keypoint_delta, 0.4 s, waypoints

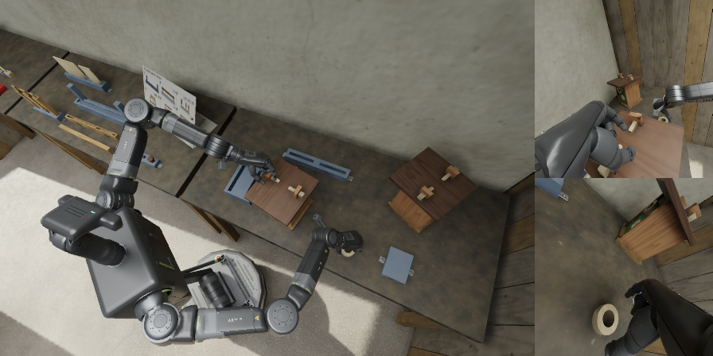R 181 1189 271, 10 97 -24, 92 0 39, 59, tips 15 -4 124, 15 97 125, 7 44 74, -10 40 67, -21 39 60. L -119 937 471, 32 85 -41, -94 26 -20, 17, tips 15 -24 124, 15 -69 126, 6 -43 74, -10 -40 66, -21 -39 60. Base. Camera 1251, -12 89 45, 99 13 0

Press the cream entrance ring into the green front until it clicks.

R500500500495500498504500502t500500500i500500500m500500499r500500500l500500500 L510509492487490477491504498t500500500i500500500m500500500r500500500l500499500 B500500500
